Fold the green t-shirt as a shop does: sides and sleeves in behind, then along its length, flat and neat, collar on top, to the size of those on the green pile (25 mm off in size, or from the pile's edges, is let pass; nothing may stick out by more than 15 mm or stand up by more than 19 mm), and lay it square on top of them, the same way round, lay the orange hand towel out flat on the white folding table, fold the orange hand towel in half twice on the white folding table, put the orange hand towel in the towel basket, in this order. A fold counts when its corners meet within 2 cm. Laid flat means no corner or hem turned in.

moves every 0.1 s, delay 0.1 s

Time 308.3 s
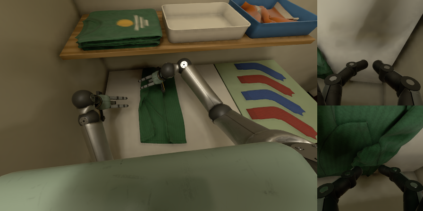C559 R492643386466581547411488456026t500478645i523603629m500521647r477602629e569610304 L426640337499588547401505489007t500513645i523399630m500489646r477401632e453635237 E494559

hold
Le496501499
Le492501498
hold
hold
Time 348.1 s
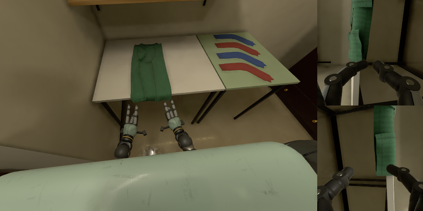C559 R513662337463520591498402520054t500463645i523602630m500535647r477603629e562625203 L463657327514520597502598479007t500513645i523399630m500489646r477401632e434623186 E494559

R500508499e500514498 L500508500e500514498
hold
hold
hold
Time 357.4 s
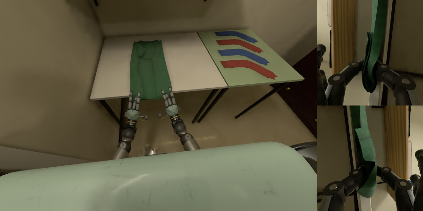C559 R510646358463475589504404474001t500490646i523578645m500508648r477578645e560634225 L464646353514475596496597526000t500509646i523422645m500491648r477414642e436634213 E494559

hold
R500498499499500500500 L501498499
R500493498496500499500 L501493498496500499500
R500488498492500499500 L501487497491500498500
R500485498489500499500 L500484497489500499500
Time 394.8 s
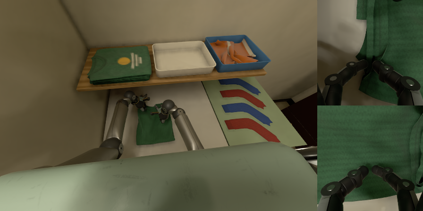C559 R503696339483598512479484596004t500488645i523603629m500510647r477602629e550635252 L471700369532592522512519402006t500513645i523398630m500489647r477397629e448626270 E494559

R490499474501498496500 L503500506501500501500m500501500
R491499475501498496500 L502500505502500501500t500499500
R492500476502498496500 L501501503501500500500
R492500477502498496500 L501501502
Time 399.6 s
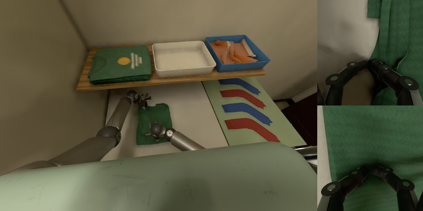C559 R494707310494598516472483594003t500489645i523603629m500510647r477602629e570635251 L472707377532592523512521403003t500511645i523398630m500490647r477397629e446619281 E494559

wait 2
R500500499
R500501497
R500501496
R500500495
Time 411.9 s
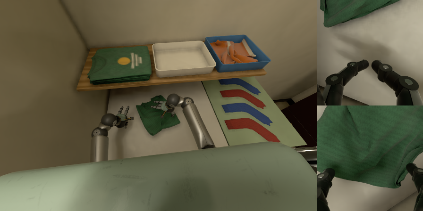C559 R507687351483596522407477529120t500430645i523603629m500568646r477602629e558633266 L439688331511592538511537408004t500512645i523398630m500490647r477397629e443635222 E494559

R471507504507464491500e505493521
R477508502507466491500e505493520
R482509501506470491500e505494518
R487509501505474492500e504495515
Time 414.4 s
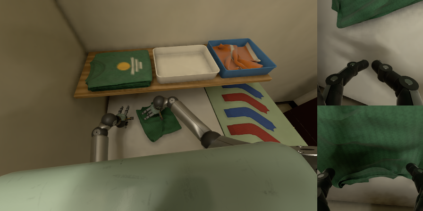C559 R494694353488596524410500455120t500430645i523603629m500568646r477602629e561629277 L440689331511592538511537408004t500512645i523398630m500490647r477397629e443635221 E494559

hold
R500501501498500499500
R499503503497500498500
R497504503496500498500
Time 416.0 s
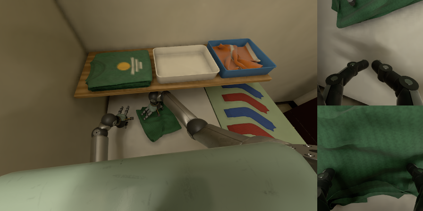C559 R492703356499600502411500455120t500430645i523603629m500568646r477602629e544620291 L440689331511592538511537408004t500512645i523398630m500490647r477397629e443635222 E494559

hold
hold
R501499499500500500500
hold
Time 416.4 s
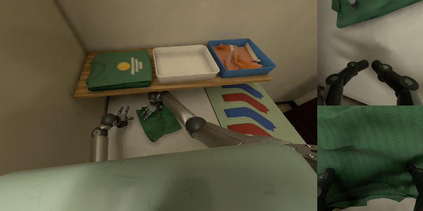C559 R492705356500600500411500455120t500430645i523603629m500568646r477602629e543619293 L440689331511592538511537408004t500512645i523398630m500490647r477397629e443635222 E494559

hold
R500501499
R500503499
R501504499
R501504499
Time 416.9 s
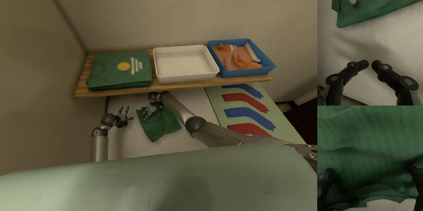C559 R491706356500600500411500455120t500430645i523603629m500568646r477602629e543619293 L440689331511592538511537408004t500512645i523398630m500490647r477397629e443635222 E494559

R501504499
R500504499
R500503499
R501502499m500499501
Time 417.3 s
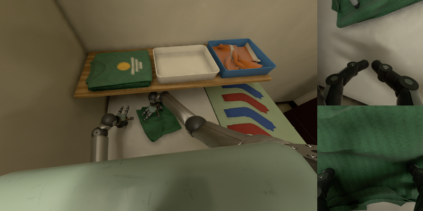C559 R491707356500600500411500455121t500430645i523603629m500569646r477602629e542618294 L440689331511592538511537408004t500512645i523398630m500490647r477397629e443635222 E494559

R501503499
hold
hold
hold
R502503500500503500500m500498501
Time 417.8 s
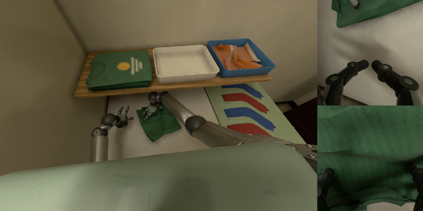C559 R491708356500600500411500455121t500430645i523603629m500569646r477602629e542618294 L440689331511592538511537408004t500512645i523398630m500490647r477397629e443635222 E494559

R505503501499508500500
R507503502499510499500
R508503502500511499500m500497501
R508503502500512500500m500496501
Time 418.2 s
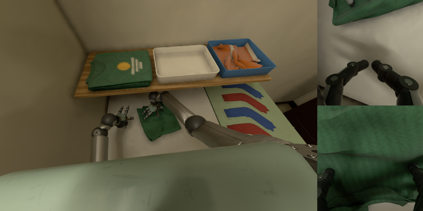C559 R493707358500600500406500466122t500431645i523603629m500570646r477602629e543618294 L440689331511592538511537408004t500512645i523398630m500490647r477397629e443635222 E494559

R508503501500512500500
R508504501500512500500m500495501
R509504500500512500500
R509503500500512499500
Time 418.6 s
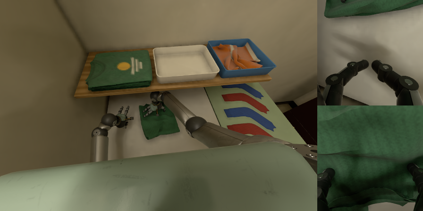C559 R495708359500600500402500481121t500430645i523603629m500569646r477602629e543619293 L440689331511592538511537408004t500512645i523398630m500490647r477397629e443635222 E494559

R510504500500512499500
R510504499499512500500m500495501
R510504499499513500500
R509504498500513500500m500495502
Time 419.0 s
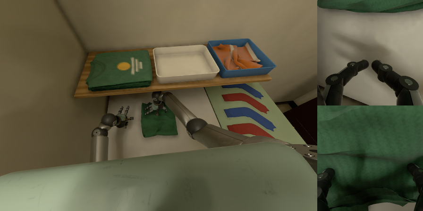C559 R498708360500600500400500500120t500430645i523603629m500568646r477602629e544621291 L440689331511592538511537408004t500512645i523398630m500490647r477397629e443635222 E494559

R510504498500513500500
R511504497500513500500
R511504497500513499500m500495502
R510504497499514499500
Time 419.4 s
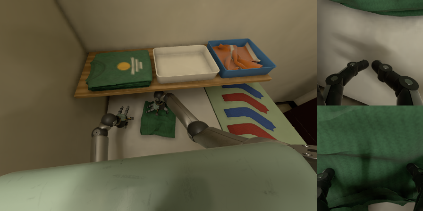C559 R501708360500600500402500517121t500430645i523603629m500569646r477602629e545623288 L440689331511592538511537408004t500512645i523398630m500490647r477397629e443635222 E494559

R511504497499514500500
R511504496500514500500m500494502
R511504495500514499500
R511504495500514499500
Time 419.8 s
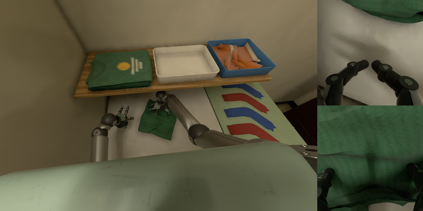C559 R504707359500600500406500534120t500430645i523603629m500568647r477602629e546624286 L440689331511592538511537408004t500512645i523398630m500490647r477397629e443635222 E494559

R511504495499514500500
R511505494499515500500
R510504494500515499500
R511504493500515499500
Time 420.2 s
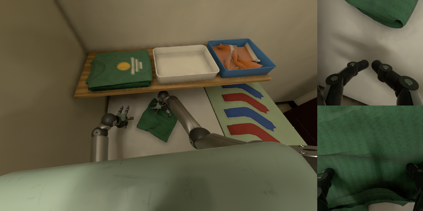C559 R508707358499600500415499552120t500430645i523603629m500568647r477602629e547626282 L440689331511592538511537408004t500512645i523398630m500490647r477397629e443635222 E494559

R511504492499515499500
R512504491499516499500
R511504491500516500500
R511504491500516500500
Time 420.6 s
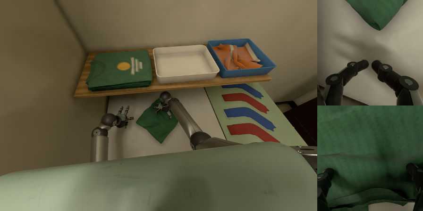C559 R511707356500600500428500569120t500430645i523603629m500568647r477602629e548628278 L440689331511592538511537408004t500512645i523398630m500490647r477397629e443635222 E494559

R511504490499516499500
R511505489499516499500m500495501
R511505488499516499500t500501501
R511504487499517500500
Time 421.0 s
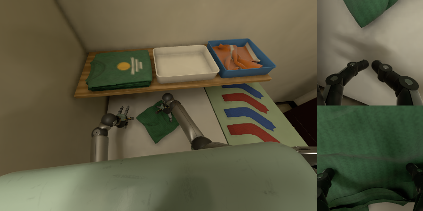C559 R515707353500600500445500584120t500430645i523603629m500568647r477602629e549631273 L440689331511592538511537408004t500512645i523398630m500490647r477397629e443635222 E494559

R510504487499517500500
R507505490499512499500
R504505494
hold
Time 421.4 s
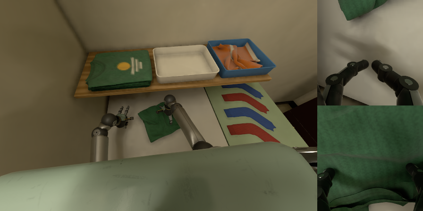C559 R518707350500600500462500593119t500431646i523603629m500568646r477602629e550632268 L440689331511592538511537408004t500512645i523398630m500490647r477397629e443635222 E494559

Rt500500499
hold
Rm500496501
hold
hold
Rm500495502
hold
Rt500500501
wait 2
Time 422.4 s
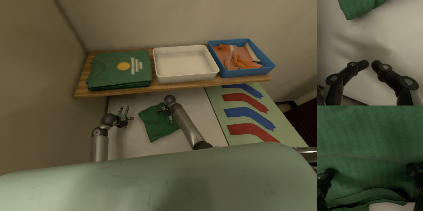C559 R518707350500600500462500593120t500430645i523603629m500568647r477602629e550632268 L440689331511592538511537408004t500512645i523398630m500490647r477397629e443635222 E494559

hold
hold
hold
hold
hold
Rt500499500
hold
hold
hold
hold
hold
Rm500496502
hold
hold
hold
Rt500501500m500496501
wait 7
Rm500496501
hold
hold
hold
hold
hold
Rm500495501
R504504493499505500500
R507504488499512500500
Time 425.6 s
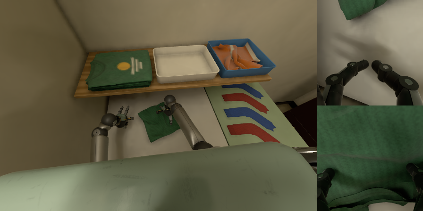C559 R518707349500600500465500593120t500431645i523603629m500568646r477602629e551633267 L440689331511592538511537408004t500512645i523398630m500490647r477397629e443635222 E494559

R508504485499516500500
R508504485500517499500
R506504485500517499500
R505505485499517500500
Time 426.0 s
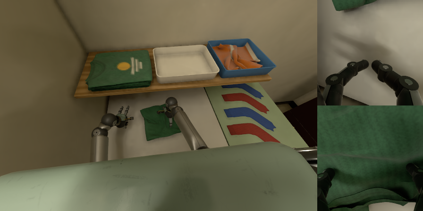C559 R520707345500600501484499599119t500431645i523603629m500568646r477602629e551634262 L440689331511592538511537408004t500512645i523398630m500490647r477397629e443635222 E494559

R505505486499517500500
R504504485499517499500m500496502
R504504484499517499500t500499500
R503505484499517500500
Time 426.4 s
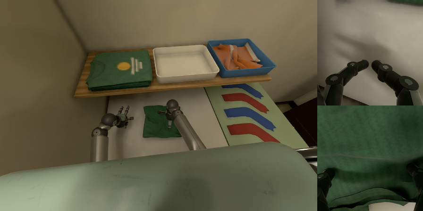C559 R522707340500600500508500600120t500431645i523603629m500568646r477602629e552635257 L440689331511592538511537408004t500512645i523398630m500490647r477397629e443635222 E494559

R503505484499517500500
R502505484499517500500
R502504484499517499500m500494502
R501504484499516499500
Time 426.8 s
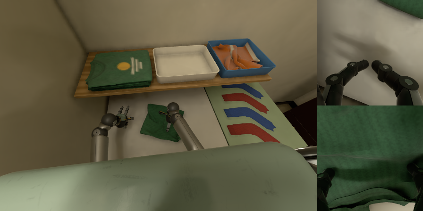C559 R522707334500600500535500594121t500430645i523603629m500569646r477602629e553635251 L440689331511592538511537408004t500512645i523398630m500490647r477397629e443635222 E494559

R500504483499516500500
R499504484499516500500
R499504484499516500500
R498504484499516500500
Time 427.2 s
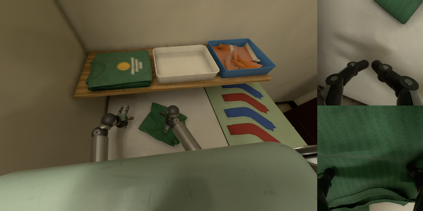C559 R521707329500600501555500583120t500430645i523603629m500568647r477602629e554636246 L440689331511592538511537408004t500512645i523398630m500490647r477397629e443635222 E494559

R497504484499516500500
R497504484499516499500
R496504485499517499500
R495504484499518500500
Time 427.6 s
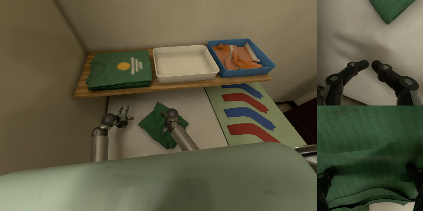C559 R520707324500600501571499571120t500430645i523603629m500568647r477602629e555636244 L440689331511592538511537408004t500512645i523398630m500490647r477397629e443635222 E494559

R494504484499518500500
R493504484499519500500
R492504484499519500500
R492504484499519500500
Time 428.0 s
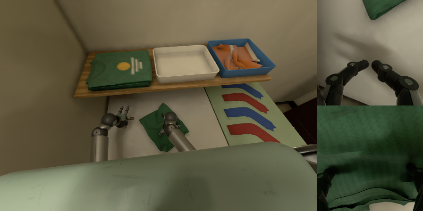C559 R517707318500600500587500549120t500430645i523603629m500568647r477602629e555636241 L440689331511592538511537408004t500512645i523398630m500490647r477397629e443635223 E494559

R492504485499518500500
R492504485499516500500
R493503485499515500500
R494503486499513500500
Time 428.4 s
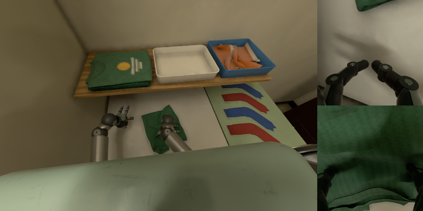C559 R513707313500600500597500524120t500430645i523603629m500568647r477602629e555636240 L440689331511592538511537408004t500512645i523398630m500490647r477397629e443635222 E494559

R495504486499511500500m500495501
R496503486499508500500
R498503486500505500500
R499504486500503500500
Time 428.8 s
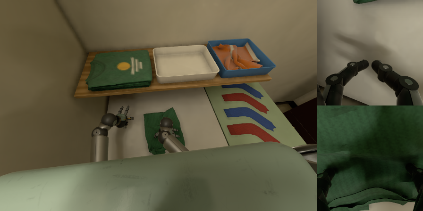C559 R511707308500600500599500512119t500430645i523603629m500567647r477602629e555636238 L440689331511592538511537408004t500512645i523398630m500490647r477397629e443635222 E494559

R500503485t500501500
R500503484499501500500m500497501
R500504483
R501503482m500498501
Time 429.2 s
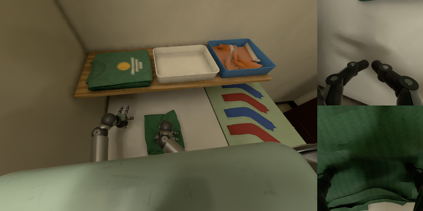C559 R510707302500600500599500511119t500430644i523603629m500567647r477602629e557635235 L440689331511592538511537408004t500512645i523398630m500490647r477397629e443635222 E494559

R501503481
R500503481
R500503480
R500503479t500501501m500498501
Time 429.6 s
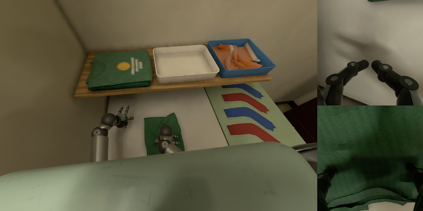C559 R510707296500600500599500511120t500430644i523603629m500567647r477602629e560635231 L440689331511592538511537408004t500512645i523398630m500490647r477397629e443635222 E494559

R500503479
R500503479t500502501
R500503478
R500503477
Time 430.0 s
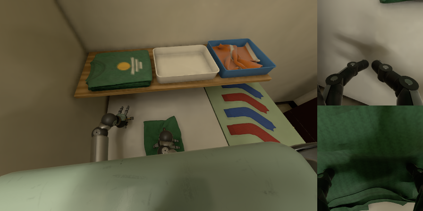C559 R510707289500600500599500511120t500430645i523603629m500568647r477602629e563634229 L440689331511592538511537408004t500512645i523398630m500490647r477397629e443635223 E494559

R500503482
hold
hold
hold
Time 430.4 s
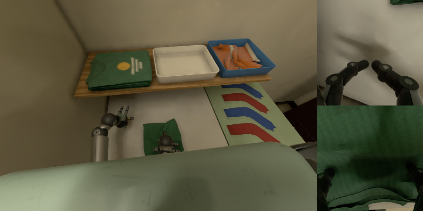C559 R509707284500600500599500511120t500431645i523603629m500568647r477602629e565634226 L440689331511592538511537408004t500512645i523398630m500490647r477397629e443635223 E494559

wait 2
R501503496
R501503492
R502503487
R502502484t500501501
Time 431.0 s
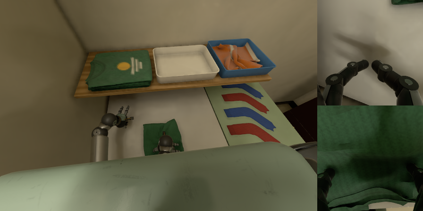C559 R509707283500600500599500511120t500431645i523603629m500568647r477602629e565634226 L440689331511592538511537408004t500512645i523398630m500490647r477397629e443635223 E494559

R502502483
R502503483m500497501
R502503482t500501500m500497501
R502502481499499500500
